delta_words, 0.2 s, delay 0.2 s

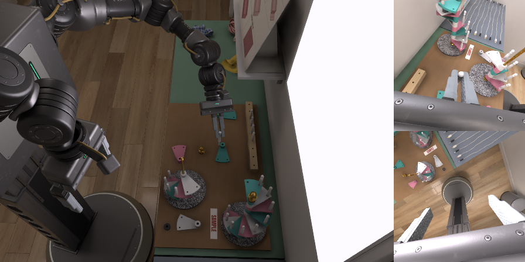R -210 564 279, 0 100 0, -29 0 -96, 110. L 74 934 632, 13 61 -78, -99 0 -16, 8. Base. Camera 1140, -1 82 57, 100 1 0

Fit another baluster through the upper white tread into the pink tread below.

R right 0 L left 52 up 27 near 85 cw 25 close 8 B500500500
